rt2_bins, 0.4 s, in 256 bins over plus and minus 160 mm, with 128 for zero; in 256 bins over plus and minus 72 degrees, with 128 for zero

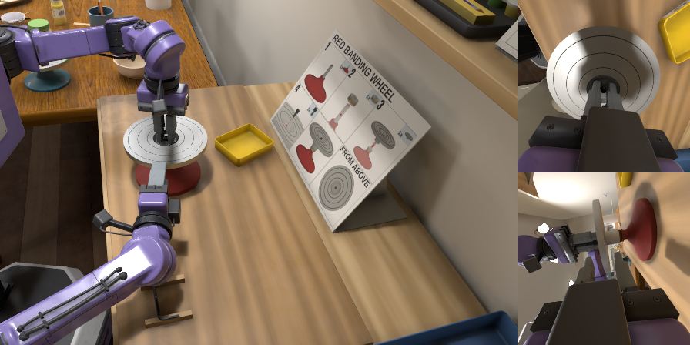R 498 -26 934, -12 99 0, 1 0 -100, 36. L 487 91 946, 0 0 -100, 100 -3 0, 13. Camera 678 -677 1551, 2 75 -67, 100 5 8

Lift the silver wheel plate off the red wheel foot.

0 128 128 128 128 128 128 157 128 128 128 128 128 140 254
